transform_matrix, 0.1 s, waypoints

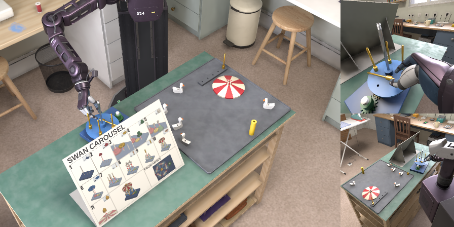R 617 -278 895, 37 57 -73, 84 -55 -1, 11, tips 13 23 105, 13 56 105, 6 36 63, -8 34 55, -18 33 50. Base. Camera 1839 -175 2197, -67 11 -74, 16 99 0
matrix: 0.404 0.838 0.367 0.617 0.610 -0.546 0.575 -0.278 0.682 -0.008 -0.731 0.895; gripper: 0.011; thumb: 0.013 0.023 0.105; index: 0.013 0.056 0.105; middle: 0.006 0.036 0.063; ring: -0.008 0.034 0.055; little: -0.018 0.033 0.050
base: 0.000 0.000 0.000

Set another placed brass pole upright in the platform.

matrix: 0.405 0.837 0.367 0.618 0.607 -0.547 0.577 -0.277 0.684 -0.011 -0.730 0.891; index: 0.013 0.056 0.106; middle: 0.006 0.037 0.063
base: 0.001 0.000 -0.001
